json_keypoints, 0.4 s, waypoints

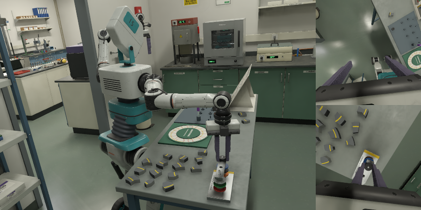R -83 -741 932, -1 1 -100, 65 -76 -2, 28. L 436 242 1277, 0 0 -100, 0 -100 0, 128. Base. Camera -918 -1236 1519, 66 67 -32, 69 -72 -10
{"right": {"points": [-81.8, -742.7, 1052.1, -98.9, -722.7, 932.5, -67.6, -759.3, 931.7]}, "left": {"points": [436.3, 242.0, 1397.3, 436.4, 168.1, 1277.2, 436.4, 316.1, 1277.3]}, "base": [0.0, 0.0, 0.000]}

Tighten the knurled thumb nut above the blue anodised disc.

{"right": {"points": [-80.1, -742.9, 1054.1, -89.5, -723.8, 934.4, -72.8, -758.2, 933.7]}, "left": {"points": [437.2, 242.8, 1396.8, 437.2, 168.8, 1276.8, 437.2, 316.8, 1276.8]}}
